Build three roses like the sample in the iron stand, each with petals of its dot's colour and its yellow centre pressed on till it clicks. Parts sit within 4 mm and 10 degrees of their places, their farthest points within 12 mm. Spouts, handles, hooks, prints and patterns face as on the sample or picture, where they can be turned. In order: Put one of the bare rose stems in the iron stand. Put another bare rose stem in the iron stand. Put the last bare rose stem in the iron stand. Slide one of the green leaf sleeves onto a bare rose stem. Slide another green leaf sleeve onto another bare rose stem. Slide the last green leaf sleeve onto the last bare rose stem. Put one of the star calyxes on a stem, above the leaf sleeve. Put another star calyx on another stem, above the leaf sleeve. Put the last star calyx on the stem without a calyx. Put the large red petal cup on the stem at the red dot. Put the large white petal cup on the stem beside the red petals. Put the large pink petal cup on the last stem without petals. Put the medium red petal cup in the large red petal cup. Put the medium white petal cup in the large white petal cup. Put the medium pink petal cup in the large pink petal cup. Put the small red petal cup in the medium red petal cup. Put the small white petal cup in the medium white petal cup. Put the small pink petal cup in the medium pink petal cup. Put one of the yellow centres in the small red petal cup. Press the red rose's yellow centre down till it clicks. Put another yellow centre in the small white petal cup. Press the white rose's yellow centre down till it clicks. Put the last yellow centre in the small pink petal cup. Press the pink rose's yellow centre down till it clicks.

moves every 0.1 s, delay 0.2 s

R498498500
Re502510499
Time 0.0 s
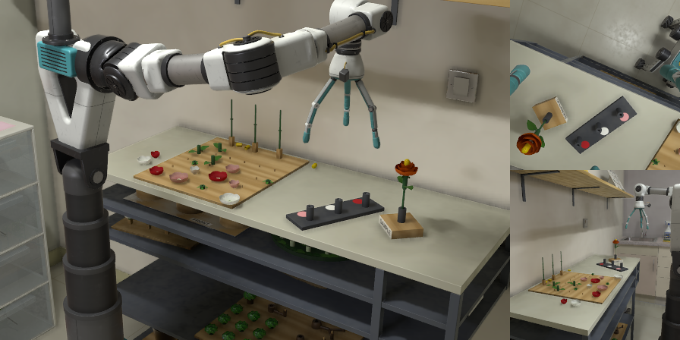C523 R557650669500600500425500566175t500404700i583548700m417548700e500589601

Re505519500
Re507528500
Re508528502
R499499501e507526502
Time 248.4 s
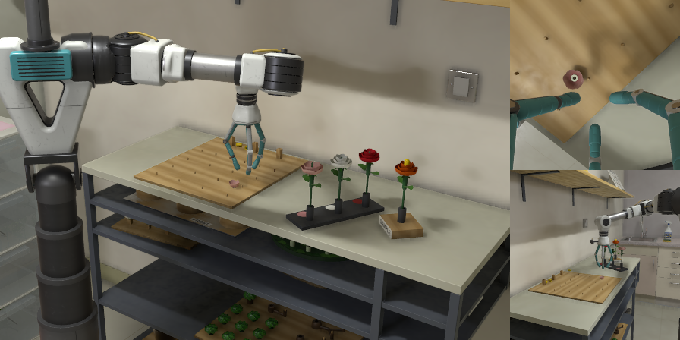C523 R494712759500600500595499469043t500472699i524514700m476514700e518613677

R485510507500496500500
R492504503
hold
hold
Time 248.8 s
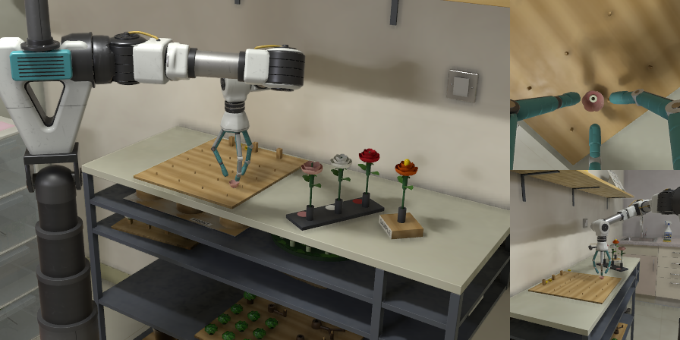C523 R488717763500600499597500474043t500472699i524514700m476514700e519613685

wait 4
R499499498
hold
hold
hold
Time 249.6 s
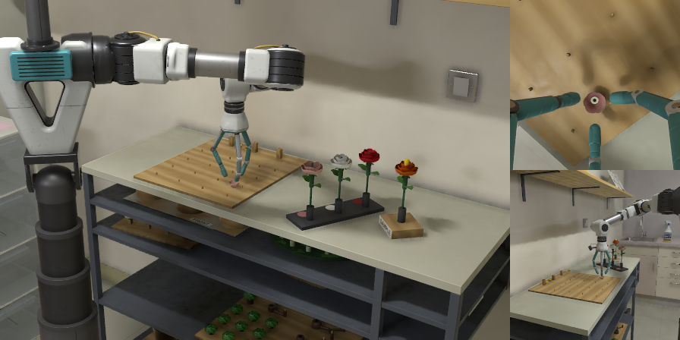C523 R488717762500600500597500474043t500472699i524514700m476514700e519613685

hold
R499503500
R499508500
R499511500
R499512499e500503503
R499510499
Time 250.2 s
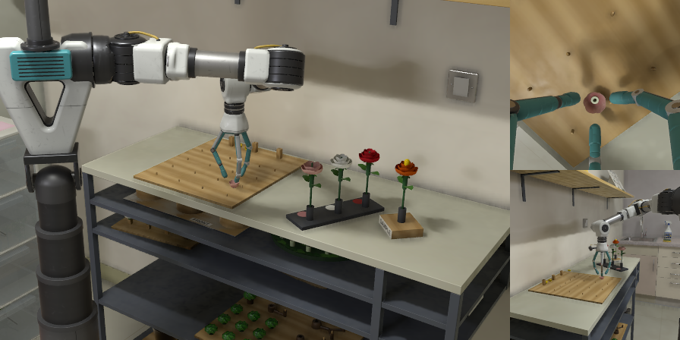C523 R488719762500600500597500474043t500472699i524514700m476514700e519613686

R499508499
R499505499
hold
hold
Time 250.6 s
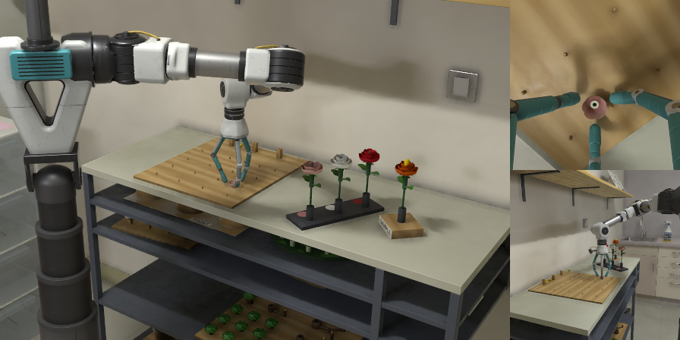C523 R488722762500600500597500474043t500472699i524514700m476514700e519614687

hold
Rt500503500i497499500m503499500
Rt500505500i496497500m504497500
Rt500505500i496497500m504497500
Rt500501500i499499500m501499500
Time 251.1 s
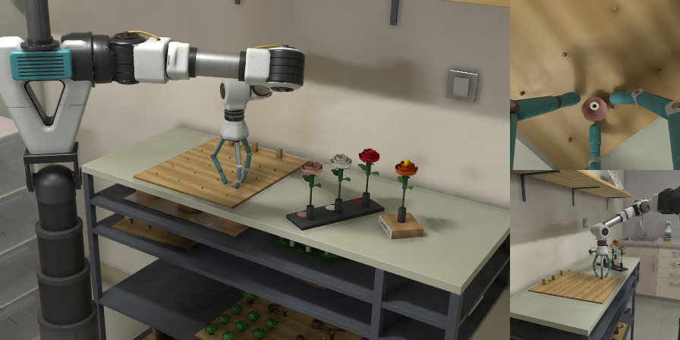C523 R488723762500600500597500474039t500474699i523513700m478513700e519614687

Rt500501500i498499500m502499500
Rt500502500i498499500m502499500
Rt500502500
Ri498499500m502499500
Rt500501500
hold
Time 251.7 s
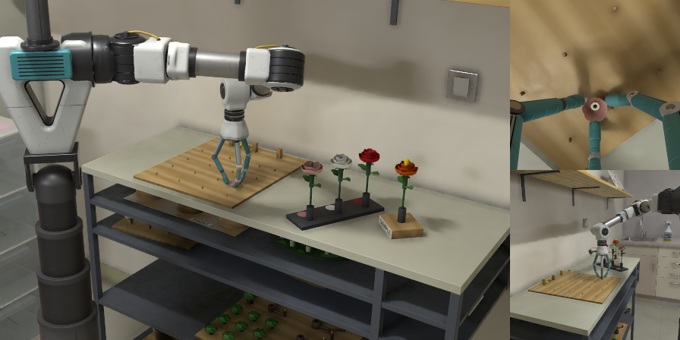C523 R488723762500600500597500474029t500479700i518510700m482510700e519614687

hold
R499493499
R500486499
R503480495500501500500
R509476489500502500500
R518472479500503500500e495499462
